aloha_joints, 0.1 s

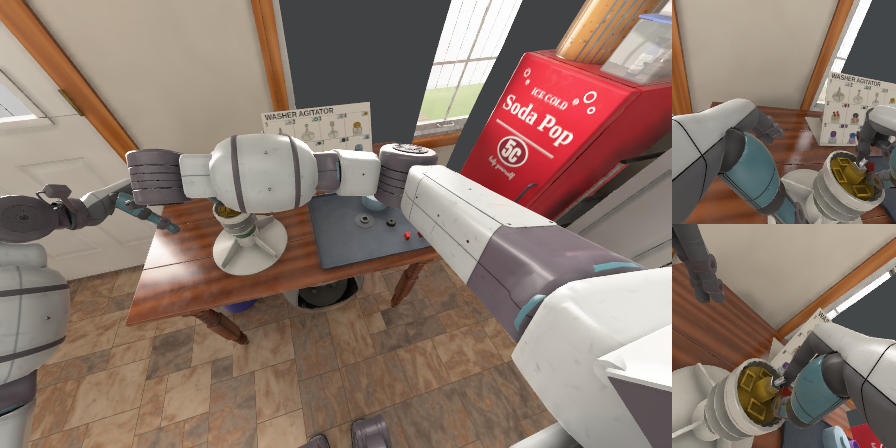R joints 96 11 -80 103 24 -114 79, 707 106 960, 11 -28 -96, 97 -16 16, 5, tips 23 40 153, 24 75 155, 9 56 79. L joints 43 37 0 108 68 -71 32, 722 267 958, 0 -70 -71, -100 -1 0, 119, tips 21 14 152, 30 -130 154, 6 -130 154. Torso joints 451. Base. Head -17 51. Camera 203 -22 1402, 60 -19 -78, -30 -95 0
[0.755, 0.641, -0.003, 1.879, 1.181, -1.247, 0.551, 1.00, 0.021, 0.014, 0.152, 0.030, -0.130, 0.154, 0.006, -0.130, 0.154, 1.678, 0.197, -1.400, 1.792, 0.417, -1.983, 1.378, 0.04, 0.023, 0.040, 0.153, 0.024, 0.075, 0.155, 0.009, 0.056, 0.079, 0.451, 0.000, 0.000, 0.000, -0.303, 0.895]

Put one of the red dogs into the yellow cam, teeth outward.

[0.754, 0.641, -0.003, 1.878, 1.182, -1.246, 0.549, 1.00, 0.021, 0.014, 0.152, 0.030, -0.130, 0.154, 0.006, -0.130, 0.154, 1.697, 0.201, -1.422, 1.794, 0.455, -1.974, 1.404, 0.00, 0.024, 0.053, 0.149, 0.026, 0.062, 0.150, 0.009, 0.056, 0.079, 0.452, 0.000, 0.000, 0.000, -0.302, 0.895]
